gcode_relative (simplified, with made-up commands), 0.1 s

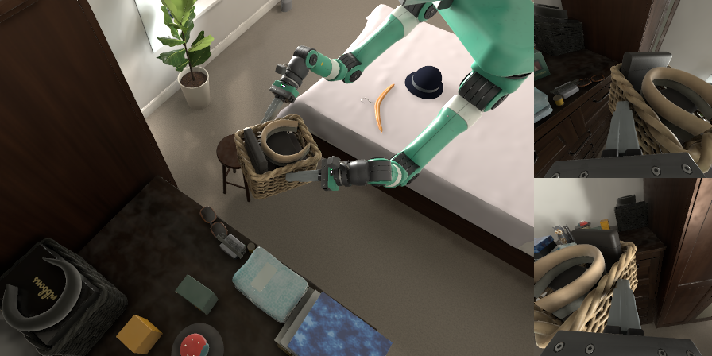R 589 66 1399, 67 60 -44, 55 -80 -25, 0. L 558 273 1400, 82 -36 -44, -28 -93 25, 0. Base. Camera 731 721 2243, -11 -48 -87, -98 22 1

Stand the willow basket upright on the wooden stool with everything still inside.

T1 G91 G1 X-7.6 Y-18.4 Z-7.8 A0.0 B0.0 C-1.7 S0.0
T2 G91 G1 X-2.7 Y-18.7 Z-8.3 A0.0 B-0.1 C-1.1 S0.0
